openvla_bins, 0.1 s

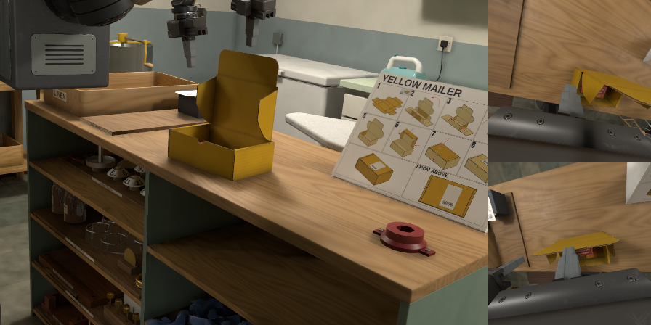R 19 -309 1516, -4 86 52, 72 38 -58, 0. L -146 -275 1645, 11 97 23, 74 8 -67, 0. Base. Camera 454, 8 -95 -29

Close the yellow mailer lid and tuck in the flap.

128 128 128 128 128 128 0 128 128 128 128 128 128 0 128 128 128
